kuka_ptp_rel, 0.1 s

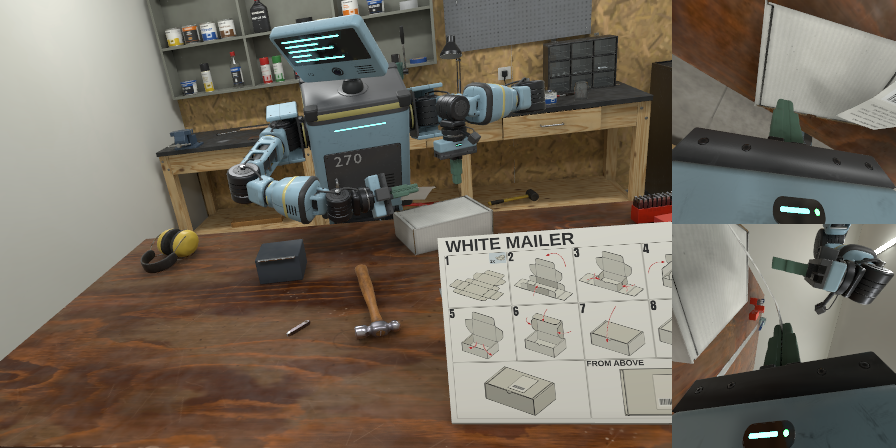R joints 100 26 -94 87 4 37 -41, 492 88 178, -14 99 1, -41 -6 91, 0. L joints 119 56 -87 124 -81 95 -102, 398 236 151, 1 -1 -100, 16 -99 1, 0. Torso joints 454. Base. Camera 1803 -158 633, -93 2 -37, 8 99 -15

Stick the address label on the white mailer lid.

R: PTP_REL {A1 -0.02, A2 -1.06, A3 0.07, A4 -0.44, A5 -0.14, A6 -0.43, A7 0.16}
L: PTP_REL {A1 0.01, A2 -0.05, A3 0.00, A4 0.01, A5 0.01, A6 0.01, A7 0.06}
L: GRIP(0.3)
